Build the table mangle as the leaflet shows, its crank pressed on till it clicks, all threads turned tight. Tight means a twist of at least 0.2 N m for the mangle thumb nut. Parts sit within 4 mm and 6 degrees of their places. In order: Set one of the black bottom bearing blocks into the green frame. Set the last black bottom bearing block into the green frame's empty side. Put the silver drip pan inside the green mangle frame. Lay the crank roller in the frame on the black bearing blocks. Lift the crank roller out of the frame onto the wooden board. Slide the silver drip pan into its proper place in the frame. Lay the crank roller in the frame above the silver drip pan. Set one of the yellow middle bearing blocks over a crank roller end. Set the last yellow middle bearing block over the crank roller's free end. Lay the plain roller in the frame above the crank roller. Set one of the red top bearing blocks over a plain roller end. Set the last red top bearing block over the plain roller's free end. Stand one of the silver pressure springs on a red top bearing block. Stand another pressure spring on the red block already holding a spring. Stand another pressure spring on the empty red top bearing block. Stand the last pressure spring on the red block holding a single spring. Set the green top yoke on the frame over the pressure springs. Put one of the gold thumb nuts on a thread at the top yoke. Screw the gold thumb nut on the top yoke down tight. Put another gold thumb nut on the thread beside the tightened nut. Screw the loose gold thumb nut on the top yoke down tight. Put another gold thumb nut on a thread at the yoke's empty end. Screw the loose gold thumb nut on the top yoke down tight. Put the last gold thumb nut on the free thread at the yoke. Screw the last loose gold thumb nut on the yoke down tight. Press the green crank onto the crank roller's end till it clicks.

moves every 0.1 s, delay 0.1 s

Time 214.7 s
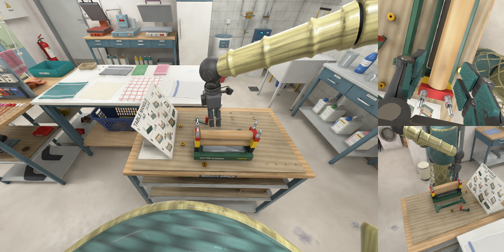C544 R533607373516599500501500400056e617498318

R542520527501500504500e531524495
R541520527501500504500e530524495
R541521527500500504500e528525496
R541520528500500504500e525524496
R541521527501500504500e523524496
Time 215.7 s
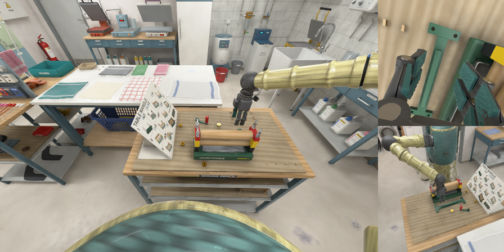C544 R572634401501600500501500400056e644526317

R503524502
R499512500
R499503500500500500500
R499499499
hold
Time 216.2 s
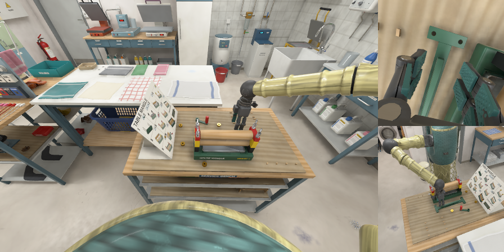C544 R574642402500600500501500400056e644531319

hold
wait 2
R491506500
R482514500e490507513
R472522501e485511519
R467526501e480511522
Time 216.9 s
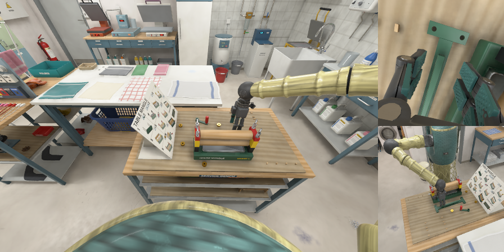C544 R570645402500600500501500400056e642532322

R469525500e479509521
R472521500e482509518
R476517500e484507515
R480516500e486508513
R483514500e488508511
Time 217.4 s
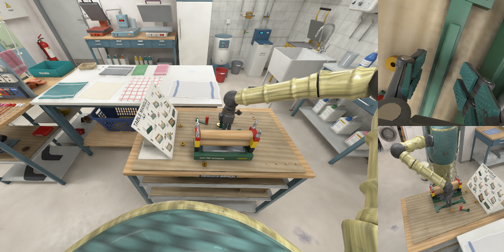C544 R555657402500600500501500400056e631537332

R485511500e490506509
R491506500e494505506
R497502500
hold
hold
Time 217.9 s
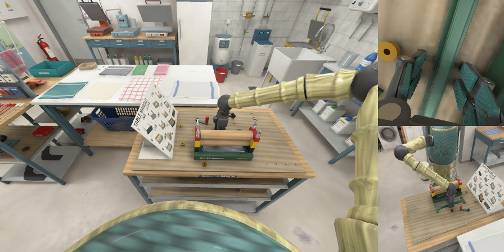C544 R549663402500600500501500400056e627540336

R499500500500500500460
R499500500500500500460
R500500500500500500460
R500499500500500500468
hold
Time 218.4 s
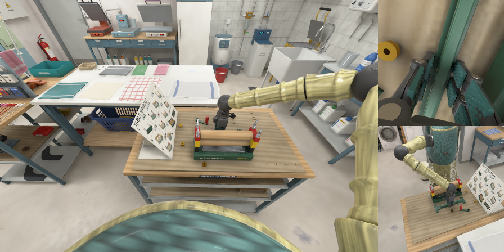C544 R549663402500600500501500400029e627540336

hold
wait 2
R500489500
R500477500
R499462500e504481490
R499452499e506478487
